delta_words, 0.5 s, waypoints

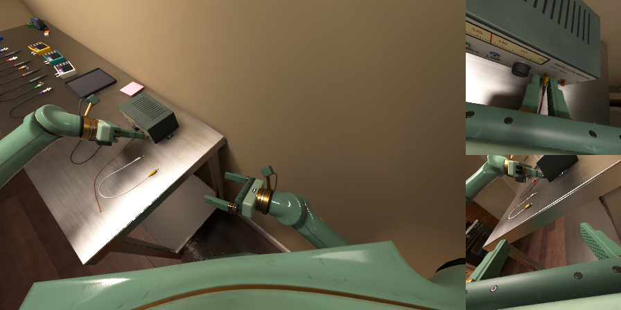R -39 472 198, -91 19 37, 42 43 80, 110. L -332 457 386, 64 67 38, 72 -37 -59, 14. Head -6 57. Camera 1344, 0 84 55, 100 0 0

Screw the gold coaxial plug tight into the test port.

R right 0 L right 1 up 1 tipnear 5 tipright 7
